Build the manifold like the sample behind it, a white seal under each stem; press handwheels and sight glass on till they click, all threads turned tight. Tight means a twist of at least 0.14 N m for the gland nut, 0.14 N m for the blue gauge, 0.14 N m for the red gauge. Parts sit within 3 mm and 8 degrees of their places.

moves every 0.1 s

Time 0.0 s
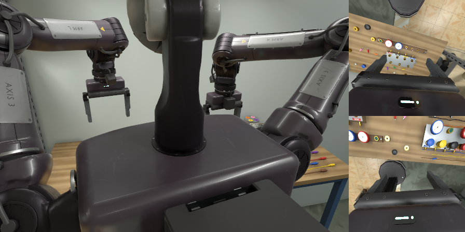C526 R543601436500600500593500537110e597521384 L449588427500600500407500463110e426514352

R499499499 L499499498
R499496499 L499497498
R499489498e498490502 L499490499e502492502
R499481498e499481502 L499481499e502483502
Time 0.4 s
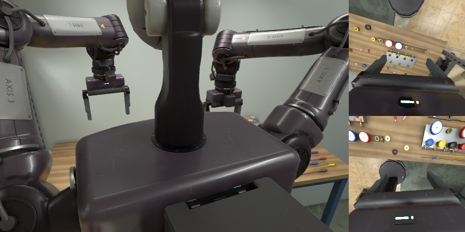C526 R543598436500600500593500537110e597519384 L448585427500600500407500463110e426513352

R499476498e498477502 L499476498e502479502
R499476498e498478502 L499476497e503480501
R499479499e498480503 L499480498e502481502
R499486499e499483504 L499487499e500485504
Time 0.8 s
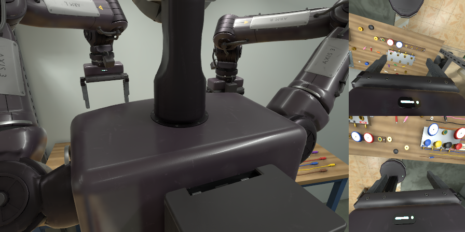C526 R543588436500600500593500537110e597510384 L449575426500600500407500463110e426503352

L499495499
hold
hold
hold
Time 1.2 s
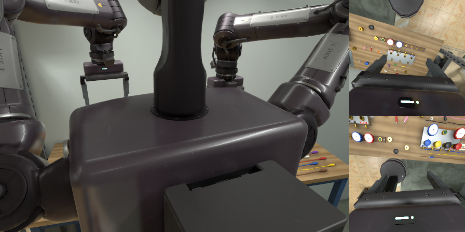C526 R543588436500600500593500537110e597508384 L448575427500600500407500463110e426501352

hold
L497505500500500500495
L495514504500500500482
L491527510
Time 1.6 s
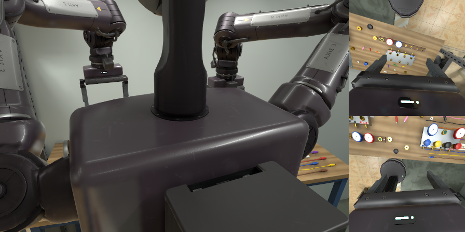C526 R543588436500600500593500537110e597508384 L447579428500600500407500463104e425503354

L487538515501500500465
L484547518
L483551519500500499475
L483553520e493536525
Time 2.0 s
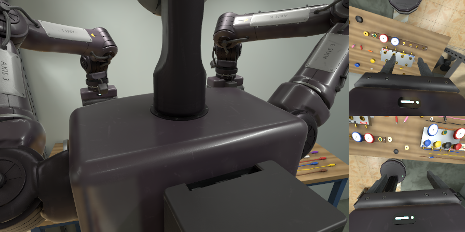C526 R543588436500600500593500537110e597508384 L439601435500600499407500463058e419513361

R500499498 L483553520501500500481e494541525
L484552519e497542523
L485548518501500500489e501540519
L487540515e504534515
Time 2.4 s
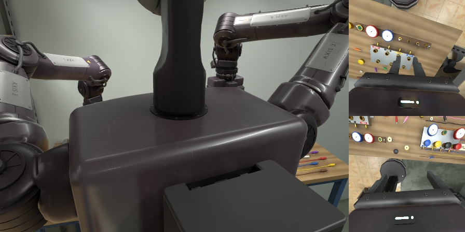C526 R543588436500600500593500537110e598508384 L431623443500600500407500463033e416530370

L490530511501500500497e504529511
L493520506e505520508
L495512502e504513505
L497504501
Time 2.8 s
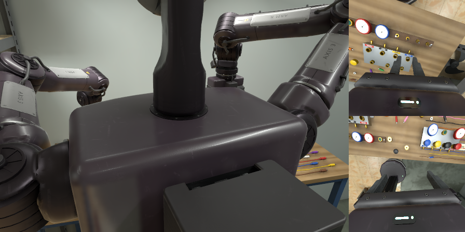C526 R543588436500600500593500537110e598508384 L428631446500600500407500463030e416539374

hold
L500499498
hold
hold
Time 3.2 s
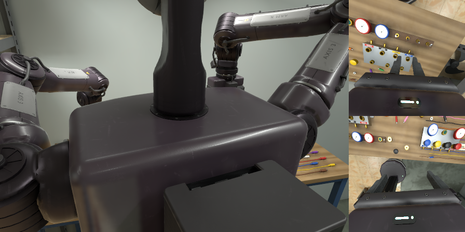C526 R543588436500600500593500537110e598508384 L428632446500600500407500463030e416539374

B504496498
B511490495
B520482491
B527476488
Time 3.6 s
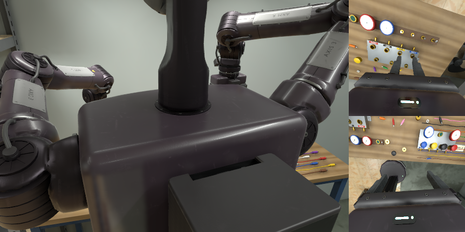C526 R547587442500600501594500535110e600508388 L432631454501600501406501465030e419540381

B533470485
B537465483
B541461481
B543460480
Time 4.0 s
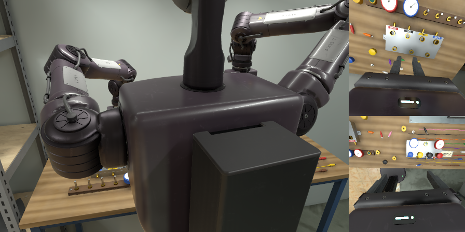C526 R564588462500600500595500530110e613508404 L450632481500600500405500470030e431540406

B544459480
B544459480
B542461481
B539464482
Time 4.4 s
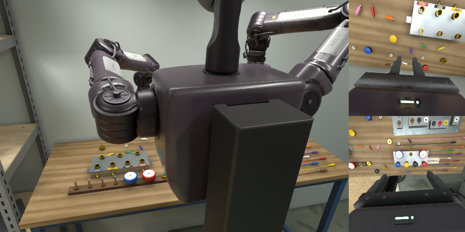C526 R583588483500600500597500524110e628508422 L470632508500600500403500476030e447539435

B534468484
B529474487
B522480490
B515487493
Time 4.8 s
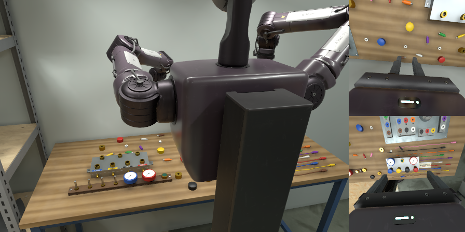C526 R595588495500600500598500520110e639508433 L484632525500600500402500480030e458539454

B507494497
hold
hold
hold
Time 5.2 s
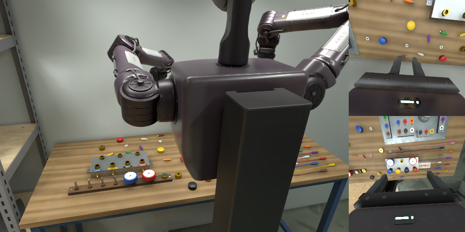C526 R595587495500600500598500520110e641508434 L484631525500600501402501480030e459539456

hold
L501501501
hold
hold
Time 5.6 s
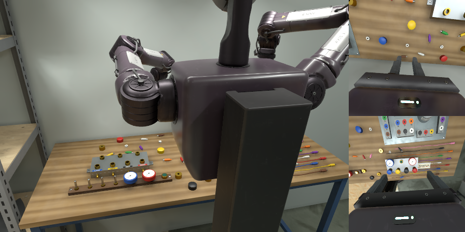C526 R596588496500600500598500520110e641508435 L484632526500600500402500480030e460540456

hold
L499505497500503500500
L499515498500507500500
L499529498500513500500
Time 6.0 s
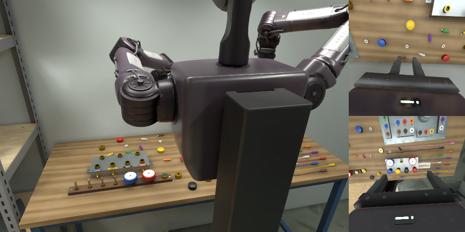C526 R596588495500600500598500520110e641508435 L484636525500600500401500487030e460541457

R500500500 L499540498500518500500e504527506
L499545498500520500500e504534507
L499543498501519500500e506532505
L499535497501515500500e507526503
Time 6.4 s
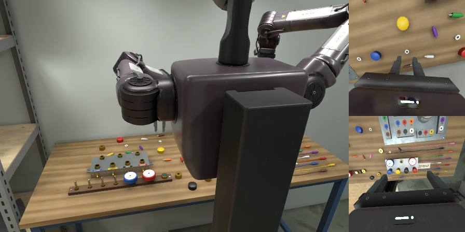C526 R596588496500600500598500520110e641507435 L484656525500600500401500516030e462553459

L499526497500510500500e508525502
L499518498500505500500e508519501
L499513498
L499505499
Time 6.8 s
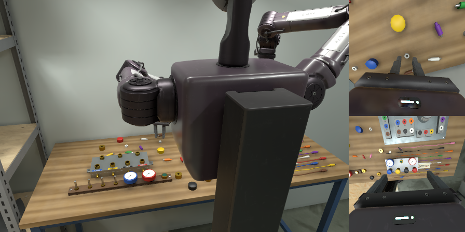C526 R596588496500600500598500520110e641508435 L484663525500600500403500523030e463561460

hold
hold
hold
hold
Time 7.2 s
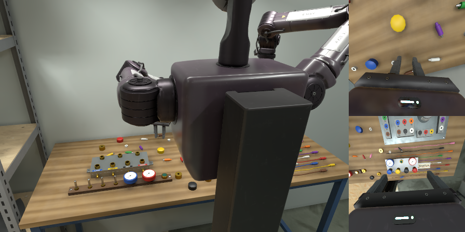C526 R596588496500600500598500520110e641508435 L484663525500600500403500523030e464561460

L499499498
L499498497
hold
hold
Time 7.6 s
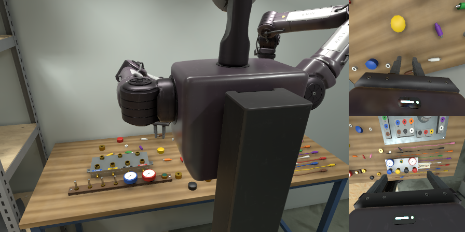C526 R596588496500600500598500520110e641508435 L484663525500600500403500523030e463561460

hold
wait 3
L499494498
L499487498
L499477498
